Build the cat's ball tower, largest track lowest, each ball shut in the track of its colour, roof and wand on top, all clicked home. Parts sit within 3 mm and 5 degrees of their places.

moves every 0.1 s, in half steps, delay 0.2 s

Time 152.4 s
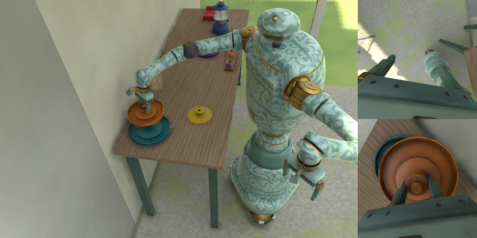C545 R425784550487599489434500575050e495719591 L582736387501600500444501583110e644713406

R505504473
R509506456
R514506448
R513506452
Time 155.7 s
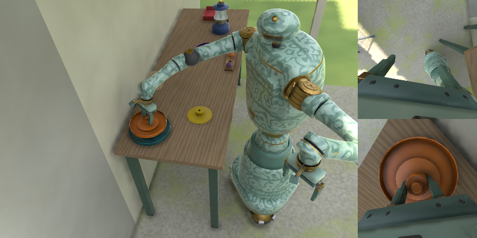C545 R428793537487598488435500576050e496724580 L582736387501600500444501583110e644713406

hold
hold
hold
hold
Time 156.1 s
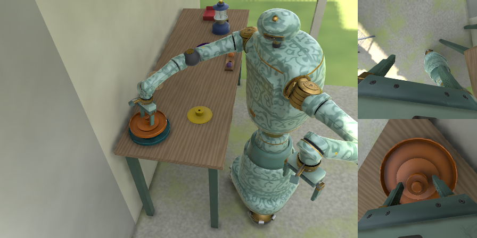C545 R428792537486598488435500576075e496723580 L582736387501600500444501583110e644713406

R503500501
hold
hold
hold
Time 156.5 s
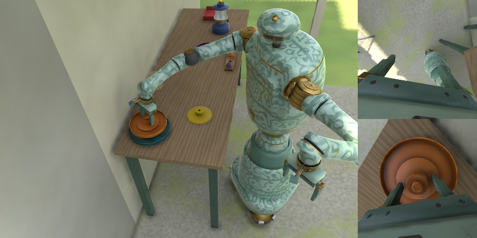C545 R428792537487598488435500576075e496723580 L582736387501600500444501583110e644713406

R505464506501502497500
R515434518503502497500
R539442546506504493500
R562470573507504490500e500462610
R572492586506504489500
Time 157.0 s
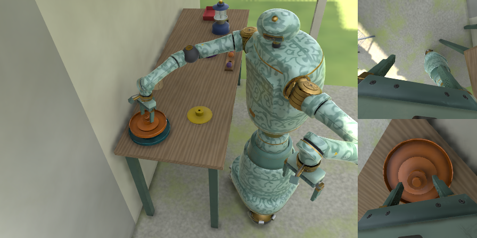C545 R430783539488599490435500576075e494717591 L582736387501600500444501583110e644713406

R575502589506504489480
R577508588506504489500
R578510590506504489500
R575508589506504489500
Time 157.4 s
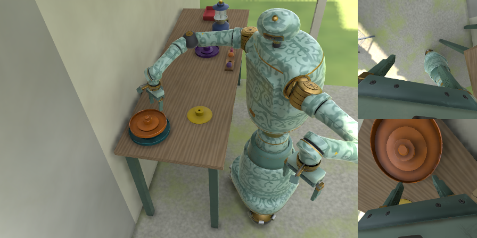C545 R445782558494600494438501578058e498713615 L582736387501600500444501583110e644713406

R575508589506504489500
R577508588506504489500
R577508588506504489500
R575508589507502490500
